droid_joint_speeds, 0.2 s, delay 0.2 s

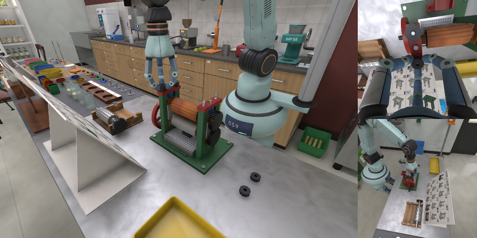R joints 19 6 101 4 64 -74, 402 -133 231, -1 1 -100, 60 80 0, 22, tips 0 -18 146, 17 10 146, -16 11 147. Torso joints 208. Base. Camera 751 278 424, -61 -59 -52, -69 72 -1

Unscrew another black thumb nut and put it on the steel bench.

[-0.01, -0.03, 0.03, -0.02, -0.04, -2.24, 0.95, 0.000, 0.000, 0.000, 0.000, 0.000, 0.000, 0.000, 0.000, 0.000, 0.000, 0.000, 0.000, 0.00]
